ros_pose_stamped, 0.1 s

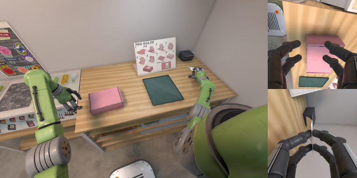R 596 -745 961, 86 -47 -21, 18 -10 98, 0, tips 18 -6 145, 18 5 145, -18 6 146, -18 -5 146. L 552 192 983, 4 -24 -97, 100 5 3, 50, tips 18 33 147, 18 -33 146, -18 -33 146, -18 33 147. Base. Head -19 50. Camera 107 -22 1543, 61 -21 -77, -32 -95 0
right_pose: {position: {x: 0.5962, y: -0.7453, z: 0.9612}, orientation: {x: 0.669, y: 0.396, z: 0.318, w: 0.543}}
right_gripper: {position: 0.0000}
right_thumb: {thumb_x: 0.0181, thumb_y: -0.0055, thumb_z: 0.1452}
right_index: {index_x: 0.0184, index_y: 0.0055, index_z: 0.1455}
right_middle: {middle_x: -0.0184, middle_y: 0.0059, middle_z: 0.1456}
right_ring: {ring_x: -0.0184, ring_y: -0.0050, ring_z: 0.1456}
left_pose: {position: {x: 0.5522, y: 0.1924, z: 0.9831}, orientation: {x: 0.687, y: 0.716, z: -0.073, w: 0.101}}
left_gripper: {position: 0.0497}
left_thumb: {thumb_x: 0.0181, thumb_y: 0.0328, thumb_z: 0.1468}
left_index: {index_x: 0.0184, index_y: -0.0329, index_z: 0.1464}
left_middle: {middle_x: -0.0184, middle_y: -0.0325, middle_z: 0.1463}
left_ring: {ring_x: -0.0184, ring_y: 0.0329, ring_z: 0.1467}
base: {forward: 0.0000, left: 0.0000, turn_left: 0.000}
head: {pan: -0.329, tilt: 0.869}

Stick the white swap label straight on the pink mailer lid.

right_pose: {position: {x: 0.5962, y: -0.7465, z: 0.9603}, orientation: {x: 0.670, y: 0.395, z: 0.319, w: 0.542}}
right_thumb: {thumb_x: 0.0181, thumb_y: 0.0068, thumb_z: 0.1387}
right_index: {index_x: 0.0184, index_y: -0.0136, index_z: 0.1355}
right_middle: {middle_x: -0.0184, middle_y: -0.0146, middle_z: 0.1348}
right_ring: {ring_x: -0.0184, ring_y: 0.0143, ring_z: 0.1347}
left_pose: {position: {x: 0.5520, y: 0.1912, z: 0.9834}, orientation: {x: 0.687, y: 0.716, z: -0.072, w: 0.101}}
left_gripper: {position: 0.0500}
left_thumb: {thumb_x: 0.0181, thumb_y: 0.0330, thumb_z: 0.1469}
left_index: {index_x: 0.0184, index_y: -0.0332, index_z: 0.1464}
left_middle: {middle_x: -0.0184, middle_y: -0.0328, middle_z: 0.1463}
left_ring: {ring_x: -0.0184, ring_y: 0.0327, ring_z: 0.1468}
base: {forward: 0.0021, left: 0.0084, turn_left: -0.007}
head: {pan: -0.328, tilt: 0.869}
